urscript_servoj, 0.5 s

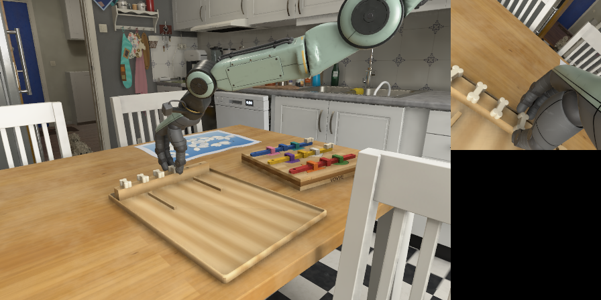R joints 1 35 44 -21 -46 35, 788 -42 53, 0 0 -100, 90 -44 0, 28, tips 19 31 149, 31 78 151, 8 78 150, -13 49 79. Torso joints 745. Camera 376 633 321, 34 -90 -28, -94 -35 -2
servoj([0.0098, 0.6041, 0.7694, -0.3641, -0.8101, 0.6177])
rq_move(193)
set_thumb([0.019, 0.031, 0.149])
set_index([0.031, 0.078, 0.151])
set_middle([0.008, 0.078, 0.150])
set_ring([-0.013, 0.049, 0.079])
set_torso([0.745])

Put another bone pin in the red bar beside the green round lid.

servoj([0.0098, 0.5903, 0.8238, -0.3509, -0.8486, 0.5982])
rq_move(229)
set_thumb([0.021, 0.043, 0.146])
set_index([0.030, 0.072, 0.149])
set_middle([0.008, 0.074, 0.148])
set_ring([-0.013, 0.049, 0.074])
